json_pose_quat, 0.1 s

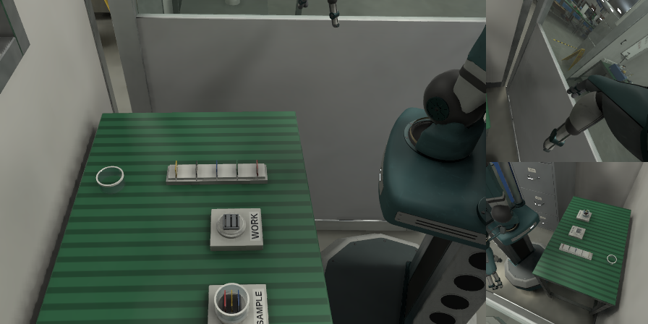R 383 -211 222, -1 -1 -100, 82 -57 0, 96, tips 15 -12 123, 21 106 124, 4 106 125. Base. Camera 216 787 713, 24 -66 -71, -94 -34 1
{"arm": {"position": [0.383, -0.211, 0.222], "rotation": [0.001, 0.886, 0.464, -0.004], "gripper": 0.096, "thumb": [0.015, -0.012, 0.123], "index": [0.021, 0.106, 0.124], "middle": [0.004, 0.106, 0.125]}, "base": [0.000, 0.000, 0.000]}

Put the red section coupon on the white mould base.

{}
